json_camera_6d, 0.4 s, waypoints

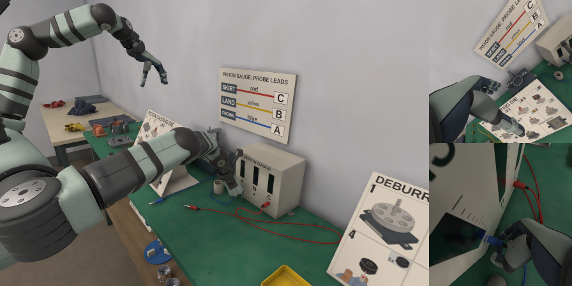R 93 186 946, 14 33 93, 44 82 -36, 2, tips 12 28 90, 15 48 91, 6 37 53, -9 37 46. L -222 -222 868, -1 93 37, -68 27 -68, 81, tips 13 10 103, 18 -89 104, 3 -89 105, -11 -90 102. Base. Camera 570, 0 -93 -38
{"right": {"position": [0.093, 0.186, 0.946], "rotation": [0.888, -0.458, 0.031, 0.438, 0.823, -0.361], "gripper": 0.002, "thumb": [0.012, 0.028, 0.090], "index": [0.015, 0.048, 0.091], "middle": [0.006, 0.037, 0.053], "ring": [-0.009, 0.037, 0.046]}, "left": {"position": [-0.222, -0.222, 0.868], "rotation": [0.735, 0.256, -0.627, -0.678, 0.271, -0.684], "gripper": 0.081, "thumb": [0.013, 0.010, 0.103], "index": [0.018, -0.089, 0.104], "middle": [0.003, -0.089, 0.105], "ring": [-0.011, -0.090, 0.102]}, "base": [0.000, 0.000, 0.000]}

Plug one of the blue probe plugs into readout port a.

{"right": {"position": [0.090, 0.187, 0.944], "rotation": [0.888, -0.458, 0.035, 0.439, 0.823, -0.360], "gripper": 0.000, "thumb": [0.018, 0.048, 0.078], "index": [0.020, 0.029, 0.078], "middle": [0.006, 0.037, 0.053], "ring": [-0.009, 0.037, 0.047]}, "left": {"position": [-0.223, -0.223, 0.866], "rotation": [0.735, 0.256, -0.627, -0.678, 0.274, -0.683], "gripper": 0.081, "thumb": [0.013, 0.010, 0.103], "index": [0.018, -0.089, 0.104], "middle": [0.003, -0.089, 0.105], "ring": [-0.011, -0.090, 0.102]}, "base": [0.000, 0.000, 0.000]}
